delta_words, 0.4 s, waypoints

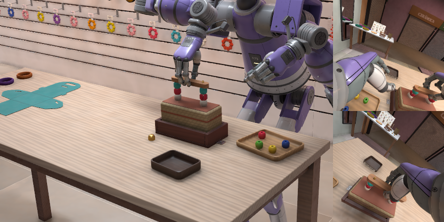R 46 550 1662, 0 100 0, -64 1 -77, 17, tips 15 31 123, 23 64 125, 6 64 125, -10 40 60. L 219 510 1557, -78 57 25, 30 0 95, 22, tips 15 -21 125, 15 -73 125, 6 -44 74, -10 -40 66. Base. Camera 736, -2 36 93, 100 5 0

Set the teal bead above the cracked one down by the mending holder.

R up 4 close 15t502518494i499490497m500491496r500501498 L left 6 down 2 away 3 tipaway 0 open 1t500500500i500500500m500500499r500500500 B500500500
